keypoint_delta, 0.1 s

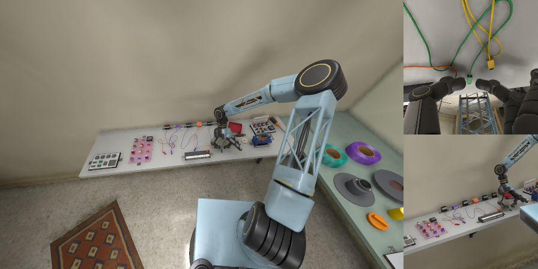R 147 810 544, 7 94 -32, 100 -9 -5, 18, tips 0 -22 158, 30 124 157, 0 20 160, -30 124 157. Camera 831, 0 77 64, 100 0 0

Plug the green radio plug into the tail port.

R500512500504500500495501501t500500500i500500500m500500500r500500500
